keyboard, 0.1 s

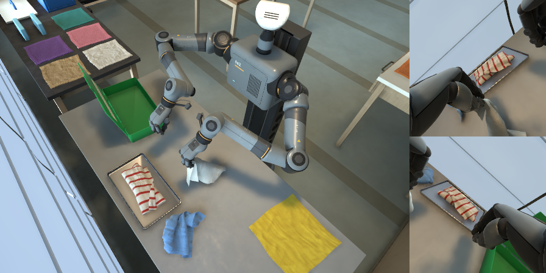R -170 933 735, 0 100 0, -75 0 -66, 0, tips 15 41 123, 24 51 124, 6 52 125, -13 52 121. L -42 940 585, -1 100 0, 82 0 57, 0, tips 16 -37 124, 24 -49 124, 6 -47 124, -13 -48 121. Base. Camera 1106, 2 80 60, 100 -3 0

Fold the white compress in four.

R> thumb -1 -1 0 L> s1
